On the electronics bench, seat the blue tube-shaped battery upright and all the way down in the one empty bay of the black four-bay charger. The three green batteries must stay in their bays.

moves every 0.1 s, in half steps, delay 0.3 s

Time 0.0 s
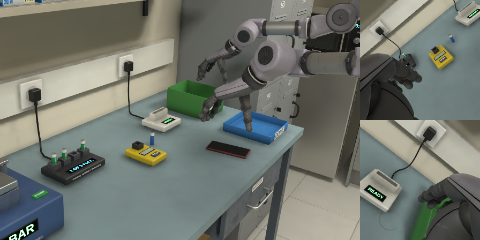C523 R539624641500600500417500556096t515488623i526605624m505606625r484606622l460602603e638554615 L539611513500600500583500444096t515512623i526395624m505394625r484394622l460398603e619541448

hold
B502503497
B507511490
B514523480
B520533471
B525541463
B530548457
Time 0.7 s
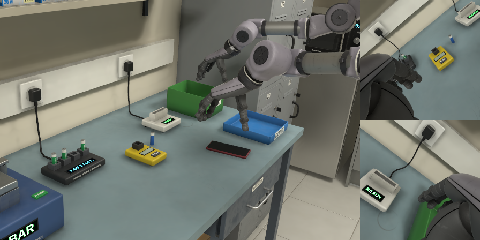C523 R538624642500600500418500557096t515488623i526605624m505606625r484606622l460602603e637554614 L535611514500600500582500443096t515512623i526395624m505394625r484394622l460398603e616541447

B532551455
B534552453
B533550454
B530546457
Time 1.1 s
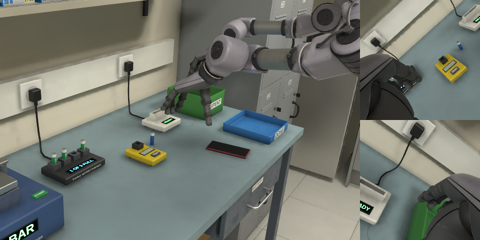C523 R529624648500600500425500567096t515488623i526605624m505606625r484606622l460602603e625554609 L510611521500600500575500433096t515512623i526395624m505394625r484394622l460398603e586541446

B525540464
B519532472
B514522480
B507510490
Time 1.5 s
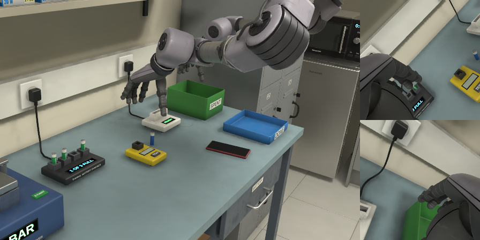C523 R518623657500600500435500576096t515488623i526605624m505606625r484606622l460602603e609554605 L483610533500600500565500424096t515512623i526395624m505394625r484394622l460398603e547541449

hold
hold
hold
hold
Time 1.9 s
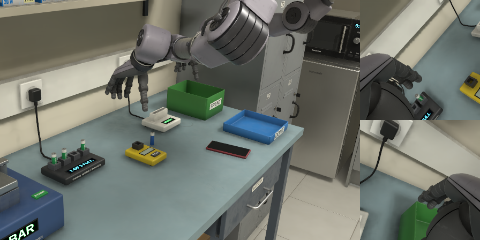C523 R515623661500600500439500579096t515488623i526605624m505606625r484606622l460602603e601554604 L473610539500600500561500421096t515512623i526395624m505394625r484394622l460398603e529541452

hold
hold
R500506500 L500506500
R500520500e500518500 L500520500e501520502
R501536502e500536500 L500534500e499534498
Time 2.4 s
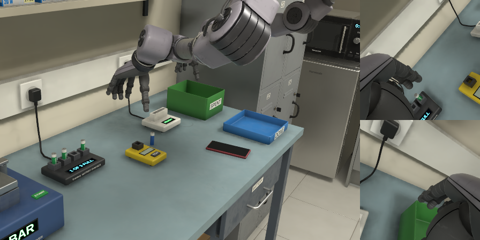C523 R516624660500600500439500579096t515488623i526605624m505606625r484606622l460602603e601554604 L474611539500600500561500421096t515512623i526395624m505394625r484394622l460398603e529541452

R502546499e500542500 L500546500e501546502
R500548500e498540504 L500550500e508550504
R500544500e499538503 L501544502e504546502
R500534500e501540497 L500534500e496534498
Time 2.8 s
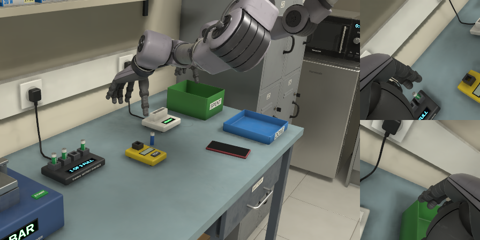C523 R516628661500600500439500579096t515488623i526605624m505606625r484606622l460602603e601558604 L474615539500600500561500421096t515512623i526395624m505394625r484394622l460398603e530546452

R499522498e503538493 L500520500e487520492
hold
hold
R499498503
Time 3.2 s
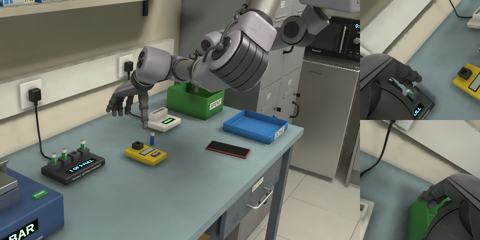C523 R516638661500600500439500579096t515488623i526605624m505606625r484606622l460602603e601567604 L474625539500600500561500421096t515512623i526395624m505394625r484394622l460398603e531556453

L500502500
hold
hold
Lr501508501l500501501
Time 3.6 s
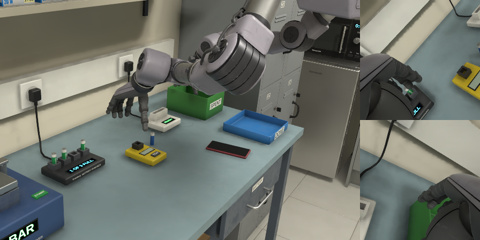C523 R515639660500600500439500579096t515488623i526605624m505606625r484606622l460602603e601569604 L474625539500600500561500421096t515512623i526395624m505394625r484394622l460398603e529556452

Lr503538496l504520506
Lr505563470l511551498
Lr504555450l512562471
Lr502530453l508543452
Lr500506471l503517461
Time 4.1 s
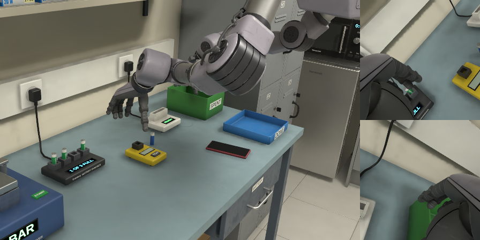C523 R515639661500600500439500579096t515488623i526605624m505606625r484606622l460602603e601569604 L474626539500600500561500421096t515512623i526395624m505394625r485405623l461402605e529556452

Lr500500490l500501482
Lr500499495l500500495
L501502509500498500500t500497501i500503501m500503500l500499496
L504506524500496500500t500493501i499507501m500507500
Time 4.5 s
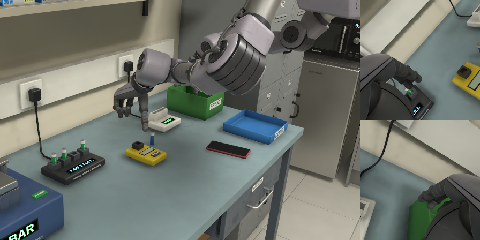C523 R516639661500600500439500579096t515488623i526605624m505606625r484606622l460602603e601569604 L474626539500600500561500421096t515512623i526395624m505394625r489461571l473464566e529556452

L509512542500494500500t500490501i499510501m500510500
L512516562500490500500t500489501i499510500m500511500
L516518578500486500500t500490500i499510500m500511500
L518520589500486500500t500489500i499510500m500511500
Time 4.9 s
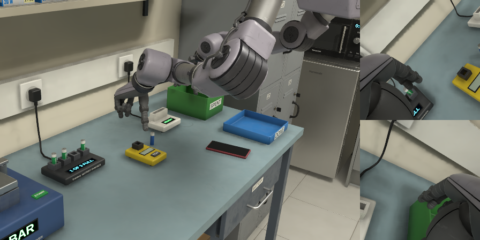C523 R515639660500600500439500579096t515488623i526605624m505606625r484606622l460602603e601569604 L474626541500600500562500422096t515510624i526398625m505397625r489460566l473463560e532561455

L519522590500486500500t500489500i499511500m500511500
L517526592498484501500t500489500i499510500m500511500
L518528589498484501500t500494500i500501500m500503500
L517532587500486500500t501477497i499509499m500510498r500500498l500499498
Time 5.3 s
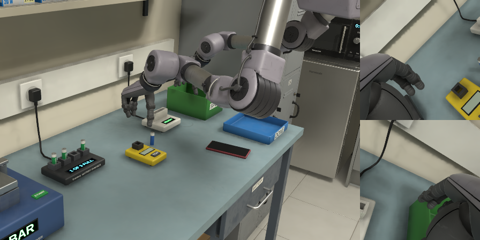C523 R516639661500600500439500579096t515488623i526605624m505606625r484606622l460602603e601569604 L478630557500600500569500428071t515496625i524411626m505410625r489460566l473463559e547580477

L517536587500486500500t500501500i500502500m500502500r500500499l500500501
L518540584501484502500t500501500i500503500m500503500r500500501l500500501
L518544577501486502500t499508501i500499500r500500501
L514546565500490500500
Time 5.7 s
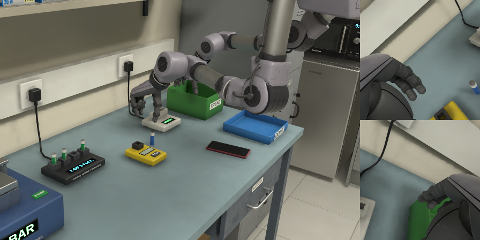C523 R516639661500600500439500579096t515488623i526605624m505606625r484606622l460602603e601569604 L482636577500600500577499436050t515484624i524419626m505420625r489460566l473463559e558588505

L508540548
L506530534501498502500
L505518518
hold
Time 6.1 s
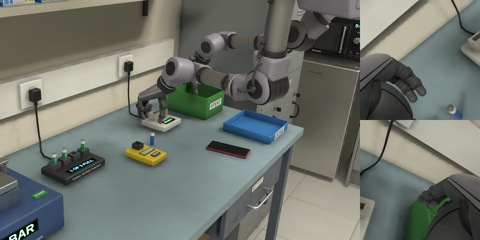C523 R516639661500600500439500579096t515488623i526605624m505606625r484606622l460602603e601569604 L486646594500600500583499444047t515485625i523422625m505422625r489460566l473463560e562587524

hold
L499500498
hold
L500510500t500495500i500503500m500503500
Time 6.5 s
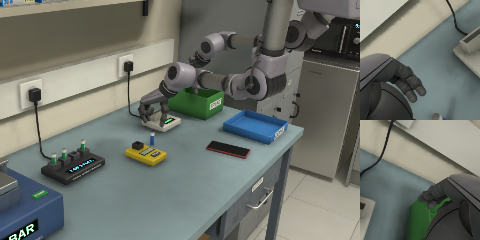C523 R516639661500600500439500579096t515488623i526605624m505606625r484606622l460602603e601569604 L487650599500600500583500445048t515485625i523422625m505422625r489460566l473463560e562586528

L497526499t500494500i500505500m500505500
L496540501t500494500
L496550501499500498500t500495500i500505500m500504500
L498550501t501495499i500502500
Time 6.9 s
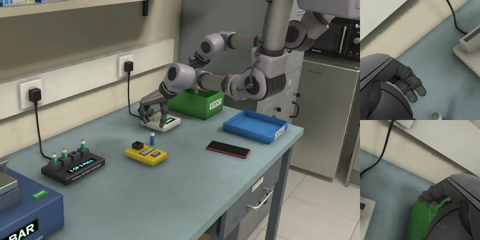C523 R516639661500600500439500579096t515488623i526605624m505606625r484606622l460602603e601569604 L487652599500600500583500445044t515483625i523423625m505424625r489460566l473463560e562586528

L500538500t502480494i499510498m500509497r500500498l500500498
L502524499t500499500i500502500m500502500r500501500l500500499
Lt501489498i500506499m500505499r500500499l500500499
Lt499510503i500496501m500497502r500500501l500500501
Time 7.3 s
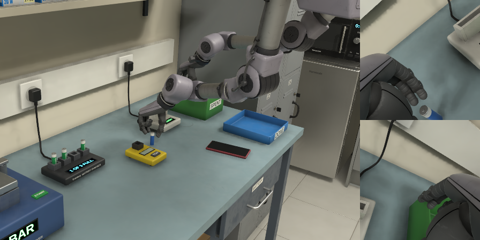C523 R515639661500600500439500579096t515488623i526605624m505606625r484606622l460602603e601569604 L486662599501600500583499445032t515476624i523429625m505429625r489460566l473463560e558586530

hold
hold
Lt500497500i500503500m500503500
Lt500491500i499508500m500507500
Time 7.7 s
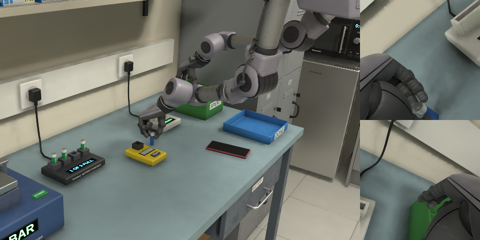C523 R515639661500600500439500579096t515488623i526605624m505606625r484606622l460602603e601569604 L486664599501600500583499445023t516470623i522432625m505432625r489460565l473463559e557585531

Lt500488500i499511500m500510500
Lt500496500i499510500m500505500
Lt500496500i500504500m500505500
Lt501493498i500503499m500503499
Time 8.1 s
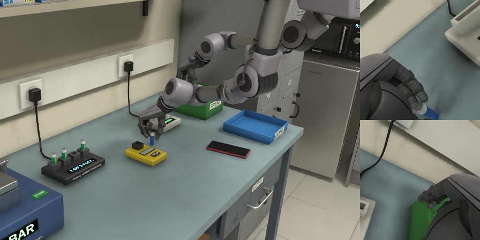C523 R515639661500600500439500579096t515488623i526605624m505606625r484606622l460602603e601569604 L486664599501600500583499445020t515470624i522435625m505435625r489460566l473462559e557586530

Lt502478492i499508497m500509496r500500497l500500498
Li499509496m500508496
Lt502485494i499511496r500500497l500500497
Lt503485494i499513495m500507497r500500497
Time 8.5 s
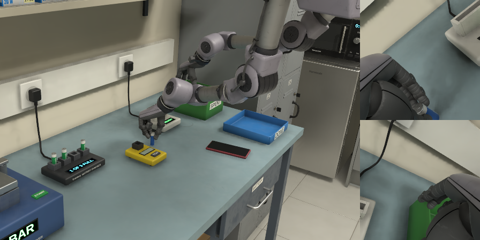C523 R516639661500600500439500579096t515488623i526605624m505606625r484606622l460602603e601569604 L486664599501600500583499445009t515464624i522440626m505442625r489460566l473462559e557586530

Lt503482493i499514495m500508497r500500497l500500498
Lt503481493i499515495l500500498
Li499514495r500500497l500500498
L497492499t503484494i499513496m500505498l500500498
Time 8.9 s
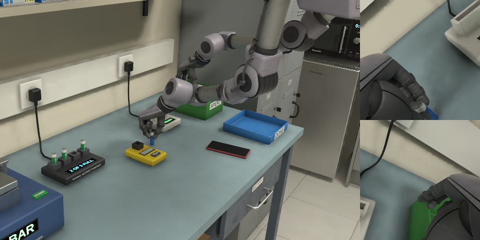C523 R516639661500600500439500579096t515488623i526605624m505606625r484606622l460602603e601569604 L486664599501600500583499445005t515462623i522440625m505444624r489460562l473462556e557586530

L496476498t502485495i499512496r500499497l500499498
L493456493t502486495m500504498l500499498
L488436489t502487495l500499498
L475424481i499511496m500503498r500499499
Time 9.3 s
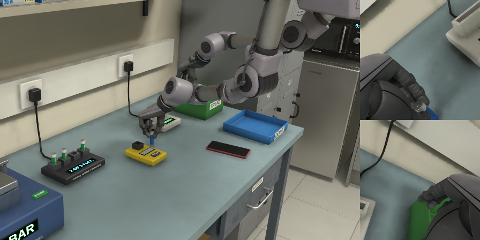C523 R516639661500600500439500579096t515488623i526605624m505606625r484606622l460602603e601569604 L486663599500600500583500445005t515462624i522440626m505444624r489460559l473462554e557586530

L460426469m500504498l500499499
L445442457t503484494i499512495r500499499
L434464448500500500500t502487495i499511496m500503498r500499499l500499499
L425480442t502488496i499510496m500503499r500499499l500499499
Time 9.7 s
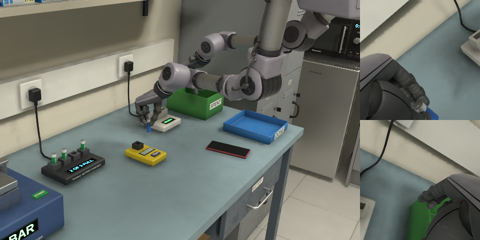C523 R516639661500600500439500579096t515488623i526605624m505606625r484606622l460602603e601569604 L481648596500600500583500445005t515462624i522440626m505444624r488459557l473461552e558586526

L423490438
L423492438
L423494438
L425494442
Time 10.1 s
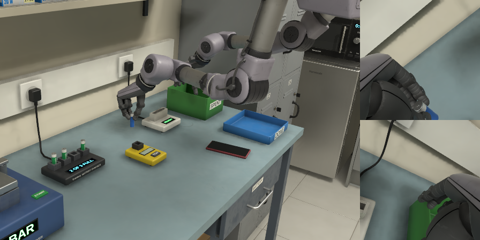C523 R515639660500600500439500579096t515488623i526605624m505606625r484606622l460602603e601569604 L467641584500600500583500445005t515462624i522440625m505444624r488457556l472460551e548587517

L424494440
L423494438t502488496
L426498439
L428502442499498503500t503486495i499511496m500504498
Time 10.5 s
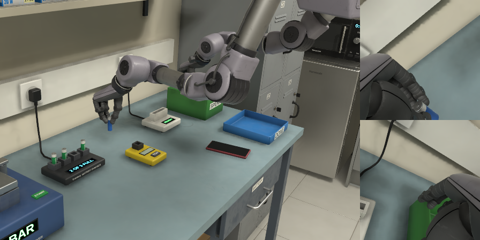C523 R516639661500600500439500579096t515488623i526605624m505606625r484606622l460602603e601569604 L450640571501600500583499445005t515462624i522440625m505444624r488457555l472460551e533583506

L435506449t503484494i499512496
L448510458t503482493i499513495m500506497
L467510472500500500500m500505497
L480508484i499514495m500506497
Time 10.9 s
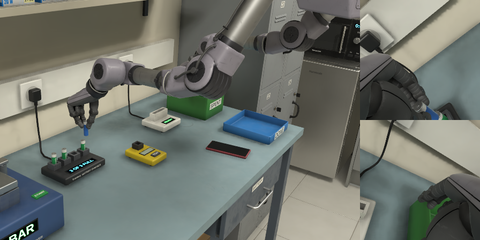C523 R515639660500600500439500579096t515488623i526605624m505606625r484606622l460602603e601569604 L433640558500600500584500445005t515462624i522440625m505444624r488457555l472460551e521578500

Lt502485495i499513496m500504498
Lt502488496i499511496m500502499
hold
Li499511496
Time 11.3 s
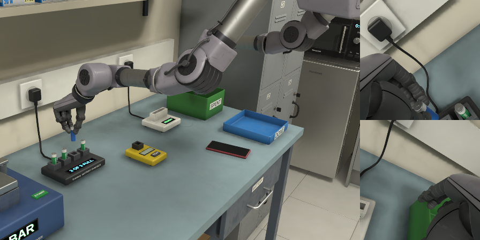C523 R516639661500600500439500579096t515488623i526605624m505606625r484606622l460602603e601569604 L426642552500600500584500445005t515462624i522440625m505445624r488457555l472460551e515574500

Lm500503499
L502502499
L503512498503500501500
L504524495507502503500
L504534495507502503500
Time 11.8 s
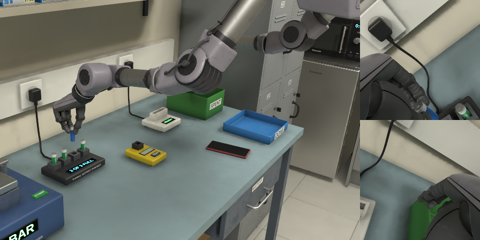C523 R515639661500600500439500579096t515488623i526605624m505606625r484606622l460602603e601569604 L426642552500600500584500445005t515462624i522440625m505444624r488457555l472460551e515574500

L503536498507500503500
L503528501
L502520499
hold
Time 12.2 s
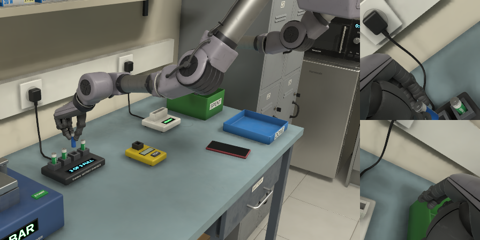C523 R516639660500600500439500579096t515488623i526605624m505606625r484606622l460602603e601569604 L427648552498600504583504445005t515462624i522440625m505444624r488457555l472460551e516575500

L498502501
hold
L500500500
hold
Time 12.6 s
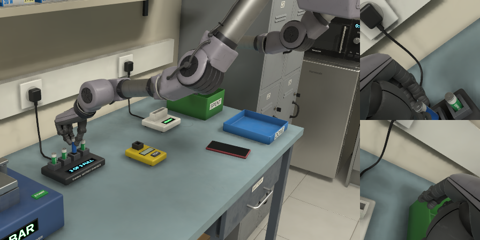C523 R515639661500600500439500579096t515488623i526605624m505606625r484606622l460602603e601569604 L427651552498600505583505445005t515462624i522440625m505444624r488457555l472460551e516575502

L499502498
L497504499
L498506501
L500506500
L502508499
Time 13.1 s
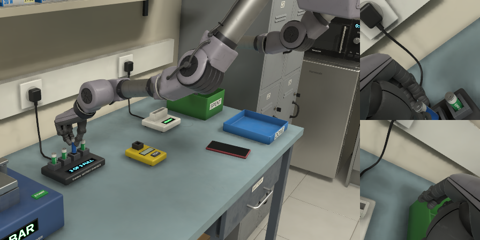C523 R516639660500600500439500579096t515488623i526605624m505606625r484606622l460602603e601569604 L427652552498600505583505445005t515462624i522440625m505444624r488457555l472460551e516575502

L502508499
L504508499
L504510499t503486495i499512495m500504498
L504514499t503484494i499513495
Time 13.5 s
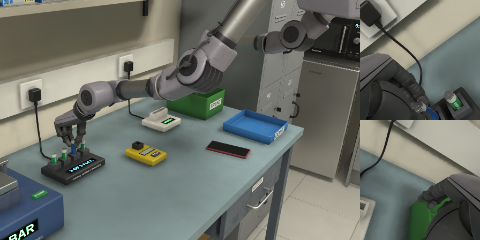C523 R515639661500600500439500579096t515488623i526605624m505606625r484606622l460602603e601569604 L427653552498600505583505445005t515462624i522440625m505444624r488457555l472460551e516575503

L506514498t503482493i499514495m500505498
L506512498
hold
Li499515495
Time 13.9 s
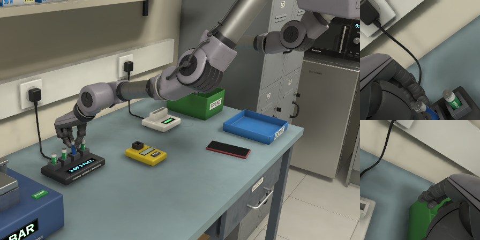C523 R515639661500600500439500579096t515488623i526605624m505606625r484606622l460602603e601569604 L427654552497600505583505445005t515462624i522441625m505445624r488457555l472460551e516575504

hold
Lt503479491i499517493m500507497
L506514498t504474489i498519492m500509496
L506520498t504473488
L508522497i498519492
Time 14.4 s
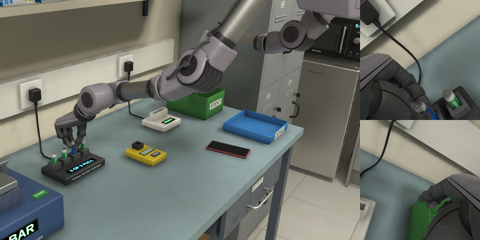C523 R515639661500600500439500579096t515488623i526605624m505606625r484606622l460602603e601569604 L427654552497600506583505445004t515462624i522440626m505445624r488457555l472460551e516576504

L509524496
L509526496
L508526497
L509526496
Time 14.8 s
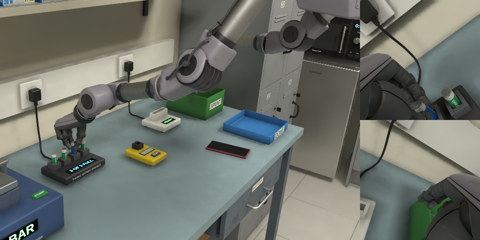C523 R515639661500600500439500579096t515488623i526605624m505606625r484606622l460602603e601569604 L427655552497600506583506445004t515461624i522441625m505445624r488457555l472460551e516575505

L512522497
Lt504472486i499516493m500510494
hold
L509516496
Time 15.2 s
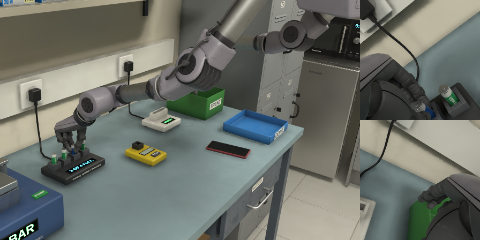C523 R515639660500600500439500579096t515488623i526605624m505606625r484606622l460602603e601569604 L427657552497600506583506445003t515461624i522441625m505446624r488457555l472460551e515575507

L506510498
L504506499
L501502502
L500502500
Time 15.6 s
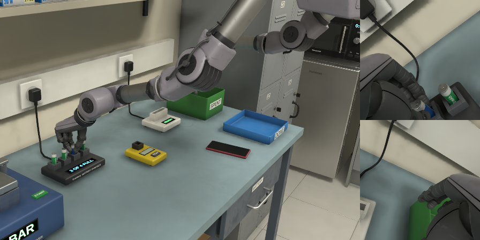C523 R515639660500600500439500579096t515488623i526605624m505606625r484606622l460602603e601569604 L427657551497600506583506445003t515460623i522439625m505445623r488457555l472460551e516575507

hold
hold
L500500500t502486495i499509498m500505498
Lt500501500i500501500m500501500
Li500499500m500499500
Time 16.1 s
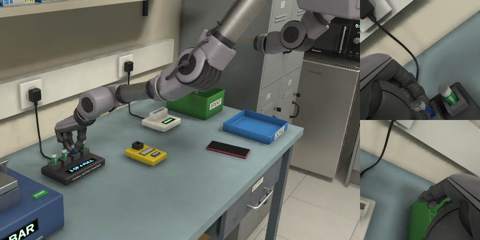C523 R515639661500600500439500579096t515488623i526605624m505606625r484606622l460602603e601569604 L427657552498600505583505445003t515460623i522439625m505445623r488457555l472460551e515575507

L500498500
L500496500t500500499i500499499m500499499
L498492501t500501500m500499500
L499478503t500505500i500496500m500495500r500500501
L503462501t500512501i501492500m500489501r500502505l500501504
L508440494t500516500i501490500m500483500r500503506l501503505
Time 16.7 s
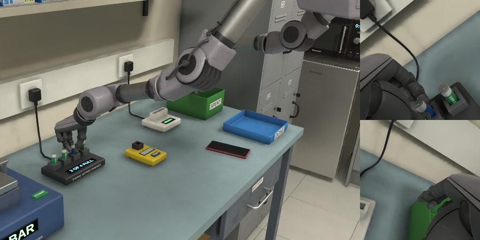C523 R516639660500600500439500579096t515488623i526605624m505606625r484606622l460602603e601569604 L427657551498600505583505445008t515462623i522437626m505444624r488457555l472460551e515575506

L517426486t500515501i501489500m500484501r500503507l501502506
L531428477t500512501i501489500m500488501r500501506l500501505
L540438473t500509501i501491500m500492501l500500504
L536458478i500495500
